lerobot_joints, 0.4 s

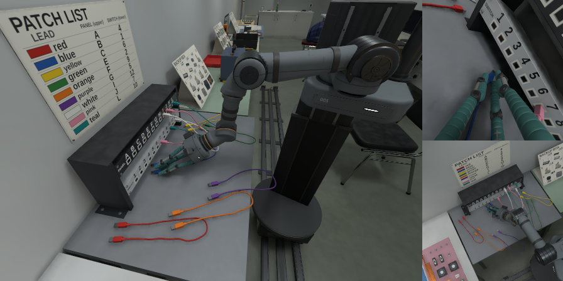R joints -10 80 90 84 -6 -66 111, 518 -486 21, 61 -64 -47, 32 -34 88, 20. Torso joints 825. Base. Camera 842 -49 576, -66 -41 -63, -52 86 -1
{"j1.pos": -10.4, "j2.pos": 79.5, "j3.pos": 90.0, "j4.pos": 83.8, "j5.pos": -6.2, "j6.pos": -66.2, "j7.pos": 110.7, "grip.pos": 16, "t1.pos": 824.6, "forward.pos": 0.0, "left.pos": 0.0, "turn_left.pos": 0.0}

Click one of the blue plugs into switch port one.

{"j1.pos": -10.3, "j2.pos": 79.5, "j3.pos": 90.2, "j4.pos": 83.6, "j5.pos": -6.2, "j6.pos": -66.2, "j7.pos": 110.7, "grip.pos": 0, "t1.pos": 824.5, "forward.pos": 0.0, "left.pos": 0.0, "turn_left.pos": 0.0}
